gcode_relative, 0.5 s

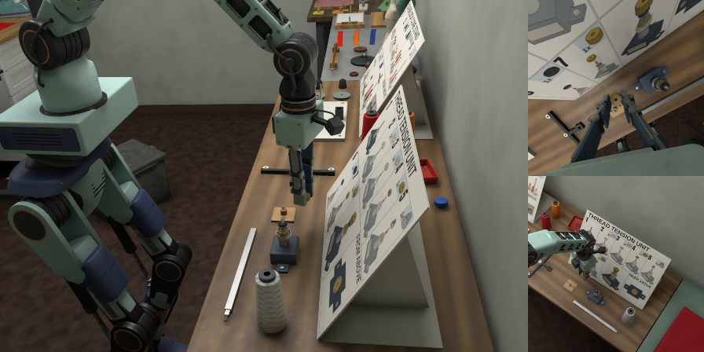R 569 -106 90, 0 0 -100, -27 -96 0, 24. Base. Camera 723 -957 654, -23 83 -52, 97 21 -8

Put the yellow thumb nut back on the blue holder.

G91 G1 X-15.8 Y-59.2 Z33.9 A0.0 B0.0 C17.1 S14.1
